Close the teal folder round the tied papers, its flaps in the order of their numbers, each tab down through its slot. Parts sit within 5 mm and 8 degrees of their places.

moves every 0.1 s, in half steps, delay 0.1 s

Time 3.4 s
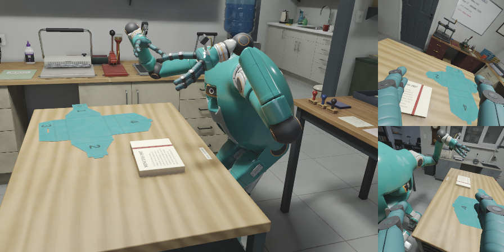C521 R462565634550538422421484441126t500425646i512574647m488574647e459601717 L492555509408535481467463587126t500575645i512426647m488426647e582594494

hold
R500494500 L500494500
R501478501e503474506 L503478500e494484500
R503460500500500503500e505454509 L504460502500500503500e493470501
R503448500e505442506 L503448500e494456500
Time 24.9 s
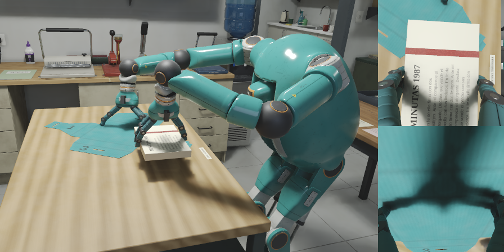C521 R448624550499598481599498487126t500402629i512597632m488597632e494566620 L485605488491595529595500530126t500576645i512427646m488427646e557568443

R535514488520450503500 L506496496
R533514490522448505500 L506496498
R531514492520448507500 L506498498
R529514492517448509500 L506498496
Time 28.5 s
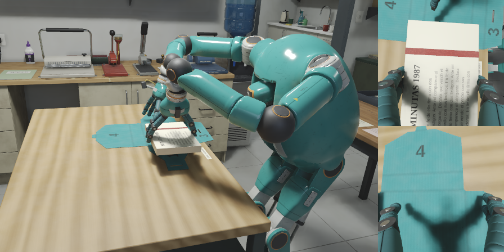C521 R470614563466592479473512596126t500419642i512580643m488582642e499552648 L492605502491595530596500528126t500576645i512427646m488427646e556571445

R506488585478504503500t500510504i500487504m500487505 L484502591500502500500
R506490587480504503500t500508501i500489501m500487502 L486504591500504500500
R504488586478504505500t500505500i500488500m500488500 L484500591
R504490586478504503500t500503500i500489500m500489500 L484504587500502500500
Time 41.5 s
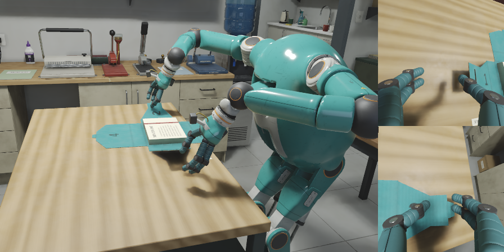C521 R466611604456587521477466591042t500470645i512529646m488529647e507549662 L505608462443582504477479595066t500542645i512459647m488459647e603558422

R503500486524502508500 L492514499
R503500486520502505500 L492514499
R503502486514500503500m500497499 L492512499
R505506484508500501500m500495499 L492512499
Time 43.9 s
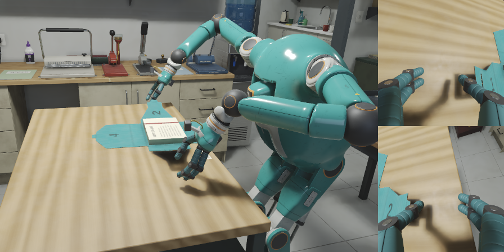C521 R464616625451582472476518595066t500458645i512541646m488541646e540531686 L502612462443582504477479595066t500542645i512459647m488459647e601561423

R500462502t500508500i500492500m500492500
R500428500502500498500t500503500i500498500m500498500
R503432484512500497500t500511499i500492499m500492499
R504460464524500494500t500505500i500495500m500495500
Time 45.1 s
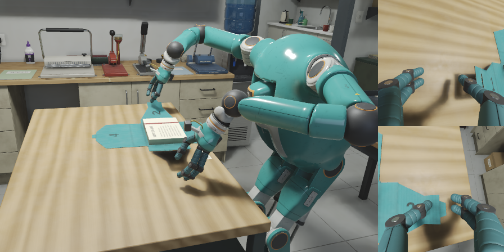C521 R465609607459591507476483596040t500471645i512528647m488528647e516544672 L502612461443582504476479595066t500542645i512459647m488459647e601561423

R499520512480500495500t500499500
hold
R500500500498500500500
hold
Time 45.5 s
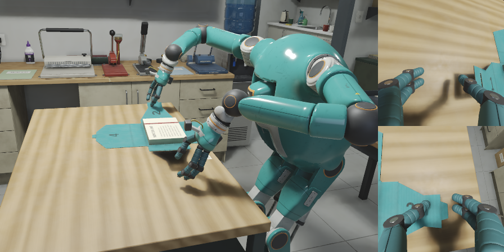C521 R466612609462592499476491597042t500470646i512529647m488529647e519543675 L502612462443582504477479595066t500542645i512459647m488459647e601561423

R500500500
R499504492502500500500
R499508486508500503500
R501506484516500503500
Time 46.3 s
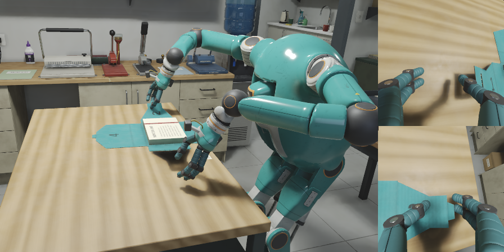C521 R466612605457589516477472593042t500471645i512529647m488531647e510548666 L502612462443582504477479595066t500542645i512459647m488459647e601561423

R503498486526500508500m500497500
R503498486522500505500
R505502486518502503500m500497499
R505504486512502503500
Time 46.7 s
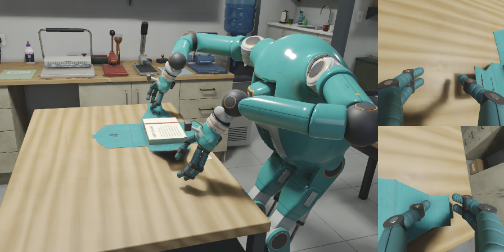C521 R466612602454583530478456587042t500471645i512529647m488530647e504551657 L502612462443582504477479595066t500542645i512459647m488459647e601561423

R503504486506500502500
Rt500498501
R500500498502500500500t500499500
Rt500501500m500500501
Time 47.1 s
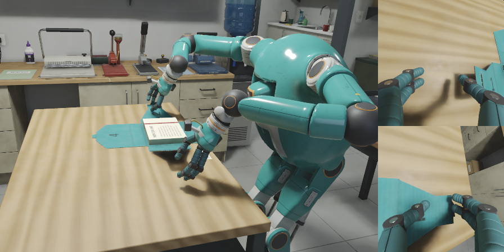C521 R467612600453582533479453586043t500469646i512529647m488528646e502553654 L502612462443582504477479595066t500542645i512459647m488459647e601561423

Rt500501500
R500498498t500496500i500504500m500505500
R503480492t500488500i500512500m500514499
R504464494496500500500m500516499
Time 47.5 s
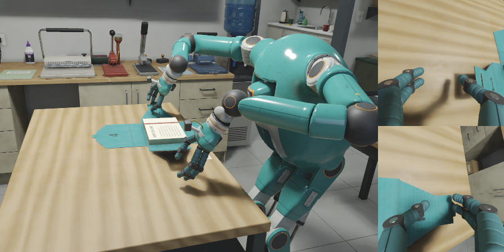C521 R467611600453582533479453586050t500465646i512533647m488533647e502552654 L502612462443582504477479595066t500542645i512459647m488459647e601561423

R507470518480498501500m500509500
R509486547462496503500m500502500
R512492563454496505500
R512494565454496503500
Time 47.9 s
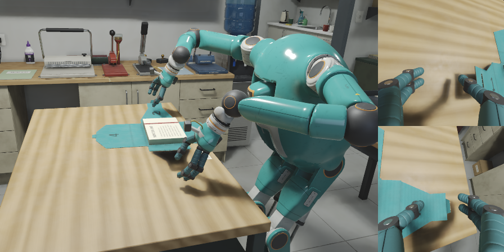C521 R469606607451586512478474594066t500458646i512541647m488542646e515545671 L502612462443582504477479595066t500542645i512459647m488459647e601561423

R510494563454496503500
R508496563456496503500
R495506570466496504500
R481522571478498503500
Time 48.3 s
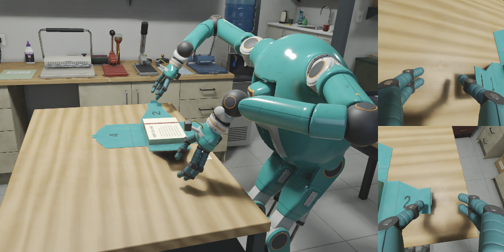C521 R470606621449585485476503597066t500458646i512541647m488542646e540529686 L502612462443582504477479595066t500542645i512459647m488459647e601561423

R465546544488500501500
R457562513
R470546500498500500500
hold
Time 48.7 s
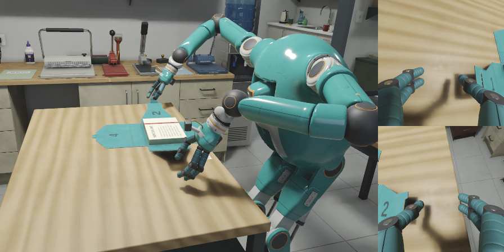C521 R463617626449584480476509597066t500458646i512541647m488542646e538532686 L502612462443582504476479595066t500542645i512459647m488459647e601561423

hold
hold
R505502488504500500500 L500502506
R507504478506500500500 L497502512
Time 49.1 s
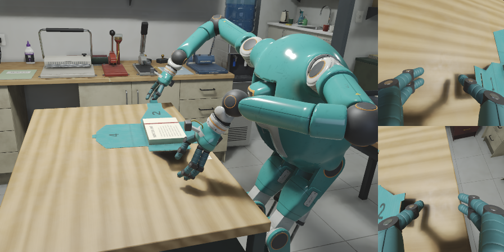C521 R464617625449584481476507597066t500458646i512541647m488542646e538533686 L502612462443582504477479595066t500542645i512459647m488459647e601562423

R505498478494500500500 L495490520502500500500
R503490482482500497500 L494474526504500502500
R503488486476500494500 L492462534506500502500
R503484484476498494500 L489458539506500500500
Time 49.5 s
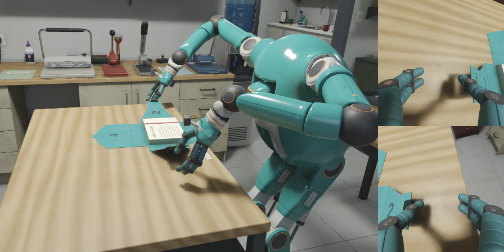C521 R464616621450583475476515596066t500458646i512541647m488542646e537533686 L501609466442582505477477595065t500542645i512459647m488459647e599562423

R506466468484500495500 L487454545504500500500
R511448449492500497500 L487456551504500500500
R518444433494500500500 L488460557
R521454427494498498500 L486466561504500500500
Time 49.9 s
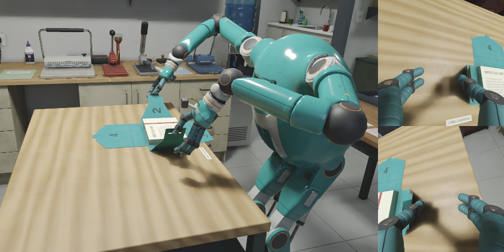C521 R467606611452581465477526594065t500459646i512541647m488542646e538531685 L498598478442581509477473594065t500542645i512459647m488459647e588563425

R517480427487498491500 L482482567512502499500t500501500
R512510433479498487500t500499500 L479504571520502497500e453524521
R510536447477496486500e471524488 L482536559524502500500e479536515
R508548464477496486500t500499500 L487558541524502502500
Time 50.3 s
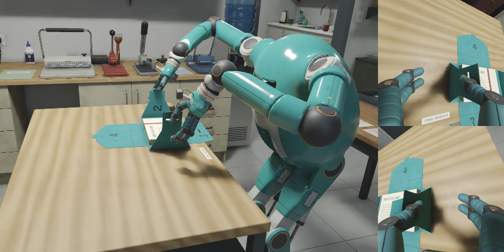C521 R470607597460579454478540589066t500458646i512541647m488542646e532536683 L494599493443580519477462590066t500542645i512459647m488459647e579568429

R508542470483496491500 L494574526522502499500
R508534472488498493500 L497576518520504499500
R506518470492498495500 L494550524512504499500
R508508470492500497500 L492520536506502500500
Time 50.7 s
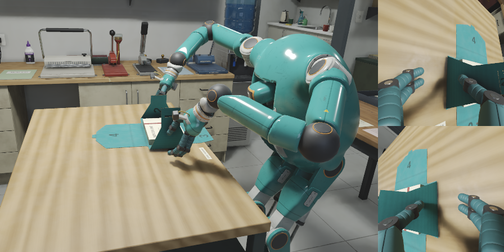C521 R472614590465576445479550584066t500458646i512541647m488542646e528541681 L493613498444576532479450584066t500542645i512459647m488459647e582578431

R508500474488500497500 L491502538508500503500
R508498476484498495500 L492498532514498503500
R505496480478498495500 L494494524524500506500
R503496484474500494500 L495494518530500508500
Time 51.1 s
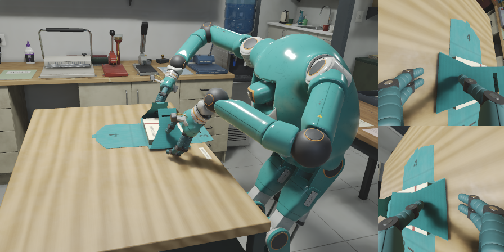C521 R474613585468570436480561577066t500458646i512541647m488542646e527542681 L491613506442571540481441578065t500542645i512459647m488459647e580583433

R501496492482502497500 L497496510522500505500
hold
Lt500500501
hold
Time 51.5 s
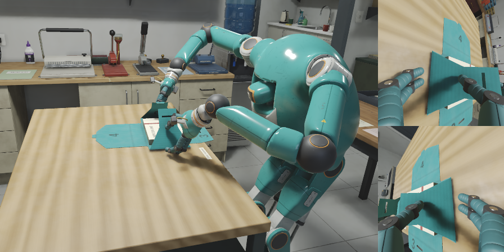C521 R474612583468565431482567572066t500458646i512541647m488542646e527543682 L491612507440566546482433572066t500542645i512459647m488459647e583585433

R502502500 L500502502
R505504492500504504500 L499502512498496504500
R509504481499508508500 L498502524497492508500
R510502475497508510500 L498502528497490510500t500501499
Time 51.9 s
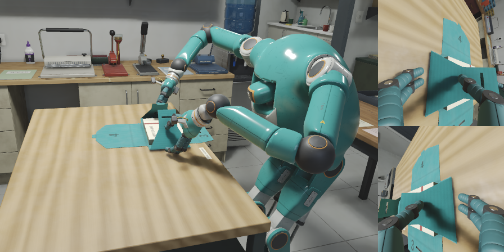C521 R475613582465564432482566573066t500458646i512541647m488541646e527544681 L491612510437564544482433572065t500542646i512459647m488459647e582587435

R505496480498506506500 L497498522499494508500
R503490488 L497492514
R501484490 L497486508
R503480490498500502500m500498500 L497482510500500500500m500503500
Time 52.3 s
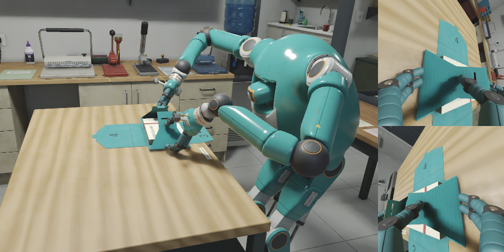C521 R476611579461563433482566573068t500458646i512541647m488544646e526546681 L490611513434562542482433572068t500543645i512459647m488456646e581590437

R503480490m500496501 L497480510m500504500
R503482490m500495501 L497482510t500499500m500505500
R500492496t500502500i500499500m500497500 L498492504m500506500
R498504504t500506500i500496500m500495500 L500504496
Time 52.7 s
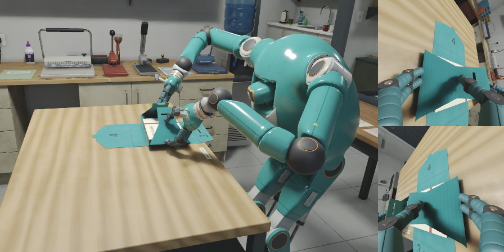C521 R476608577460562433482567572068t500457646i512541647m488544647e526545681 L490608514434563541482433572067t500543645i512459647m488456646e579589437

R495516514500496496500t500507499i500495499m500495499 L501514484502504498500m500506500
R490520523501494492500i500495500m500495500 L504518476504508494500
R488520529499492490500t500501500i500499500m500496500 L504518470505508490500m500502500
R488516525499492492500t500494500i500504500m500501500 L502516474505506492500m500498500
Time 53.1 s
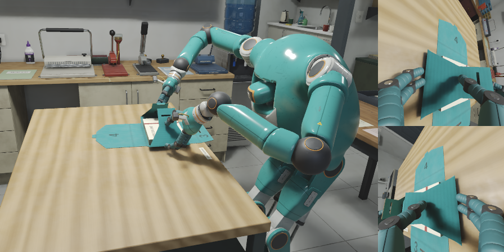C521 R475612582466564431482568571057t500464645i512536646m488539646e527543682 L491611510438564545482432572064t500542645i512459647m488462646e582587434

R493508514500496496500t500494501i500505500 L501508486
R498502504m500502500 Lm500497500
hold
L500500500
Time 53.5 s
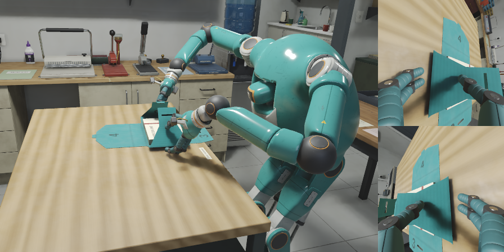C521 R474613584469565430482568571065t500458646i512540646m488540646e527542682 L491612508440564547482432571065t500542645i512459647m488459646e583586434

R502500496496498498500 L500500504504502500500
R505498488486496493500 L497496512512504501500
R507496480481496491500 L495494518518504499500e502504502
R505494478479496491500 L495494520522506499500e502506502
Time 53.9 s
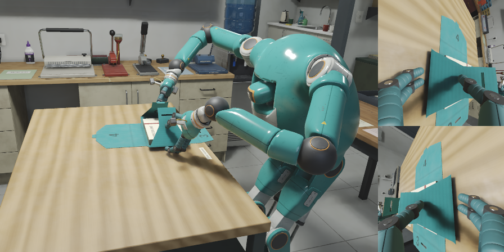C521 R475612581473560425484574565066t500458646i512541646m488541646e527544682 L490611510441561553484426566065t500542645i512459647m488459646e584587434

R505494478482496493500 L497494522516504501500
R508492476498498498500 L496492524502502498500
R508486474512498503500 L494486524488502497500
R508486474520498503500 L494488524480500495500
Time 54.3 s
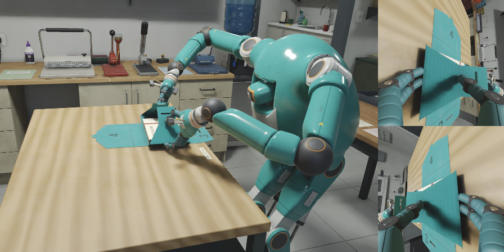C521 R476610576476558422484576562067t500458646i512541646m488542646e525544680 L489609515443560556485425564066t500542645i512459647m488458646e580587435

R505492480520500503500 L494494524476500494500m500502500
R501494490514502503500 L495498522472500494500
R500496496508502503500 L495504520468500492500m500502501
R500498498506500502500 L495506520466500492500
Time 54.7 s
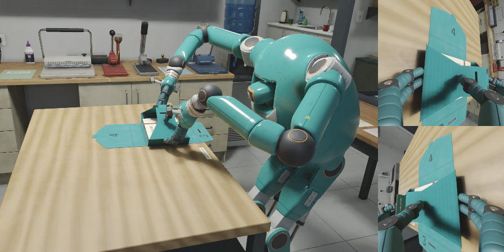C521 R477609574474566429482569571067t500458646i512541646m488542646e522542677 L488609519446573543481440578066t500542645i512459647m488458646e569583440

R500500496508500503500m500498500 L497506518468500492500
R500502494512500503500 L497506514472500492500m500503500
R502504494514500503500m500497500 L497508512476500494500
R502506494512500503500 L497508512478500495500
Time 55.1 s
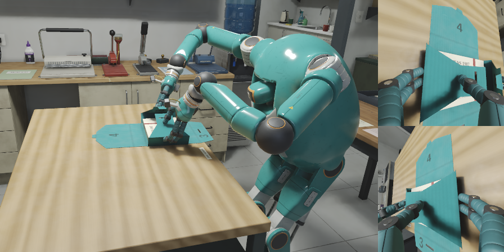C521 R477609573473571435481562576067t500458646i512541646m488542646e520543676 L488611522450583526479459589066t500542645i512459647m488459647e558579446

R500506494512500503500 L497508512480500495500
R500506494514500503500 L497506510482500495500
R502506494514500503500 L497506508484500497500
R502506494514502503500m500498501
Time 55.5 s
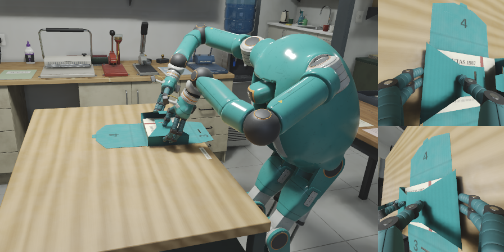C521 R477611572471576442479554581066t500458646i512541646m488541646e517544673 L487612524453587514477473593065t500542645i512459647m488459647e551576452

R500504494512502503500
R500502496506500502500 L500502500m500502499
Rm500499500
hold
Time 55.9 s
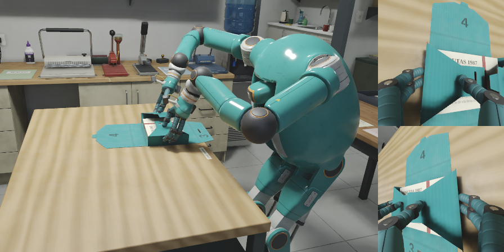C521 R477611571470579446479550584066t500458646i512541646m488541647e515544671 L487613524453587513477473594065t500542645i512459647m488460646e551576452

Lm500501500
hold
R500502498504500500500m500499499
R502504494514500503500 L500500502m500501500
R503504490522500505500 L500500504
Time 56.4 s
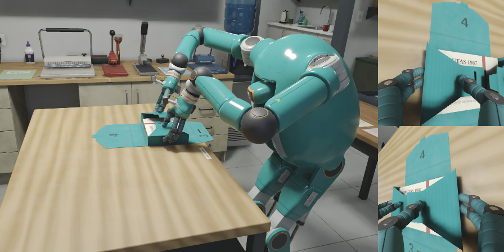C521 R477612571469579447479549585066t500458646i512541646m488540647e515545671 L487613524453587514477473594065t500542645i512459647m488459646e551576452

R503504490520500505500
R501502492514500503500 L500500502
R503502492m500499500
R503500490m500500501 Lm500501501
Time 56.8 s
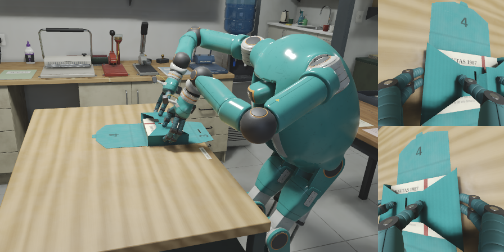C521 R478613569467585458477536591066t500458646i512541646m488541646e510546665 L487613524453587513477473594065t500542645i512459647m488459646e551576453

R503500490m500500501
R501500492m500499500
R500500494
R500500494
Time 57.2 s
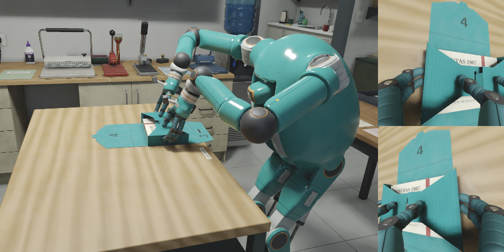C521 R478613568467585459477535591067t500458646i512541646m488542647e509546664 L487612524453587514477473594066t500542645i512459647m488459647e551576453

hold
hold
R500506498502500502500
R500512498m500497499 Lm500502499
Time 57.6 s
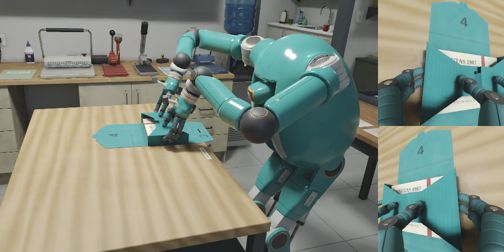C521 R478613567467585459477535591067t500458646i512541646m488542647e508547663 L487612524453587514477473594066t500542645i512459647m488459647e551576453

R502510498502500500500m500497500 L498500502
R500504498m500497500
R500502496m500497500 L500498502
L500498502
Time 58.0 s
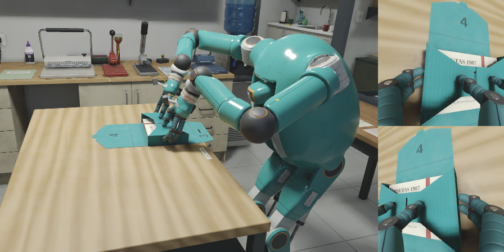C521 R478614567466585460477534591067t500457646i512541646m488542646e507548662 L487612525453587513477473594066t500542645i512459647m488458646e550576453

R502500496t500501499
Lm500503500
Rm500496500
Lm500504500
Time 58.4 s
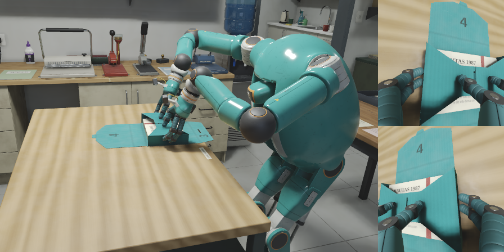C521 R478614567466585460477534591067t500458645i512541646m488542646e507548662 L487612525453587514477473594066t500542645i512459647m488458646e550576453

R496498498 L496498498502500500500
R476486504496502500500t500500501m500495501 L481486483504498502500
R451474509492502503500 L462476467508498507500m500505500
R428474501485504507500 L438478464515496513500m500502500
R414482490480506507500m500501500e498502498 L420488467521494517500m500499500
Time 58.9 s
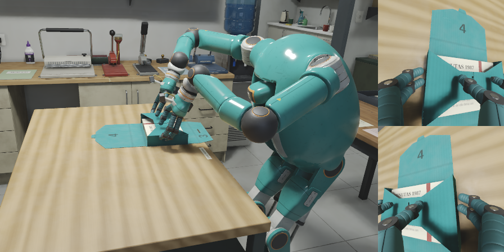C521 R473611567465584458477536590065t500458646i512541646m488539647e508546663 L483609522451586516477470593065t500542645i512459647m488461646e552575451

R409488484479506509500m500503500 L410494470523494520500m500498500
R407490480481506509500 L408496472519494517500m500498500
R407498478488504505500 L407502476513496513500
R410508474494502504500 L407510480507498509500
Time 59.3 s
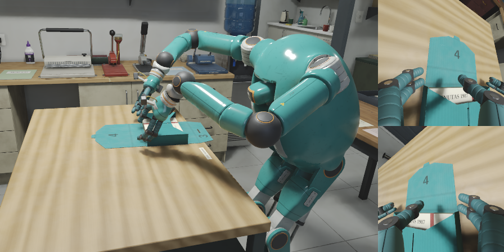C521 R454608564459575448479547585066t500458646i512541646m488540647e507549661 L464607515440576526478453586065t500542645i512459647m488460646e553578450

R410514472 L407516484
R418514472e472516444 L415516486
R449508483 L446510492
R482502495
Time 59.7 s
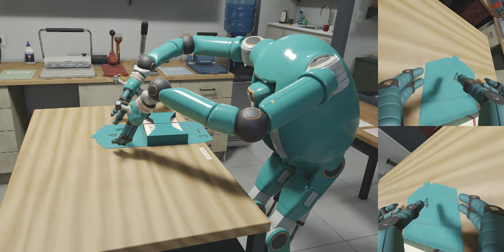C521 R433611557457573446479550584066t500458646i512541646m488541647e499554648 L442610511437573528479450584065t500542645i512459647m488460646e545577461

hold
hold
R496512504 L498508496
R492522505 L497516492
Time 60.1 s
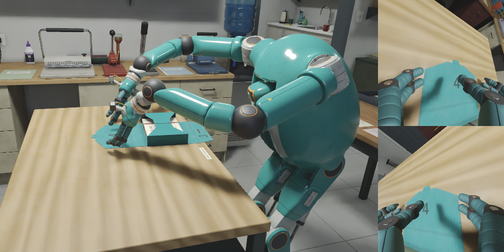C521 R432611557457573447479549584066t500458646i512541646m488541647e499554648 L442610511437572528479450584065t500542645i512459647m488460646e545577461

R496522504 L498518496
R500512500 L500512500
R500506498 L500506502
hold
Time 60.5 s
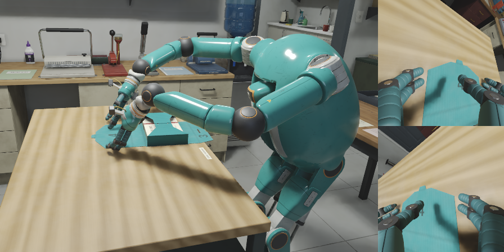C521 R431615558457573447479549584066t500458646i512541646m488540647e499556648 L442614510437573528479450584065t500542645i512459647m488460646e545578461

hold
hold
R503502492m500501500 L497502510m500499500
R505502482 L495502518m500498501
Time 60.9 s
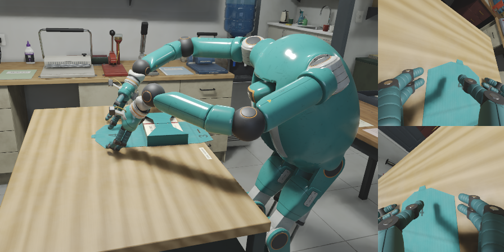C521 R431615557457573447479549584066t500458646i512541646m488540647e499556648 L441614510437573527479450584065t500542645i512459647m488460646e545578461

R506502476 L495502522
R503500478m500502500 L495500520
R503492486498500502500 L497494516
R505484490494502502500 L499488512504498502500
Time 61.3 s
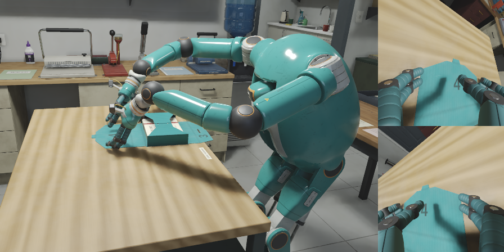C521 R432614554457573447479549585068t500458646i512541646m488544646e498556646 L441613514437573527479451585068t500542645i512459647m488455647e544578463

R502472496488510499500m500496500 L502476504510492505500m500505500
R502460502484516497500m500493500 L504462498514484505500m500508500
R508450507480520497500m500491499 L510452497520478505500m500509499
R511446509476524494500m500490499 L514446497524474506500m500510499
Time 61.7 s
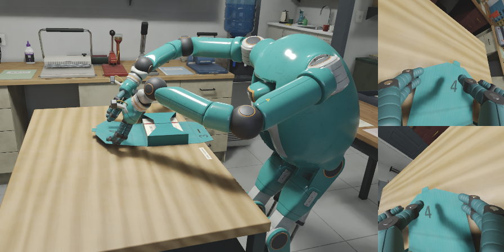C521 R433607555452568445488557582069t500458646i512541646m488548647e500554649 L441606513432568526472443577069t500542645i512459647m488453647e545578461

R517444511474526492500m500489499 L520446497526474506500m500511499
R523446514474524494500m500488500 L526446500526476506500m500512499
R531450512478518499500m500487500e522486538 L534452502520482507500m500513499
R532462508484510503500m500486500 L534462506511490509500m500513499
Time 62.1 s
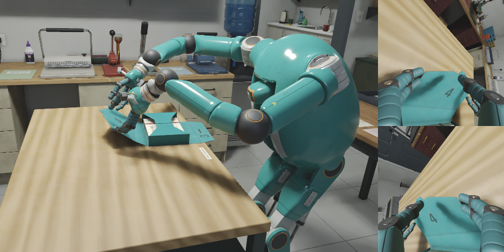C521 R437596558444561444503569572068t500458646i512541646m488546646e504552657 L447595512425561523463431562068t500542645i512459647m488455646e549579456

R506494494496498502500 L506494506502502502500m500513500
R477528486510488497500m500486499 L474528502494512494500m500514500
R464542500516482499500m500487499 L469542486486518493500
R467540520516478503500m500487499 L488540469482522495500m500514499
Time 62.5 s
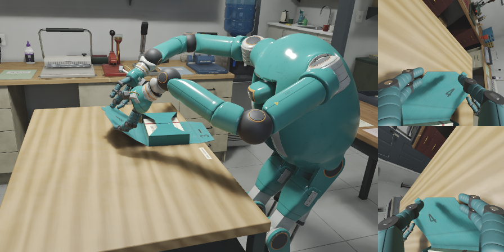C521 R434600559447564444499565576065t500458646i512541646m488538646e503552655 L445599511427564525466435568064t500542645i512459647m488461647e548578457

R478532523508474499500m500493500 L535516486480518493500m500508499
R487526513500470494500m500505501 L579492515479514491500m500495500
R488524505495470492500m500509501 L598482533479512491500m500491501
R488524501493470489500 L600482535479512489500m500491501
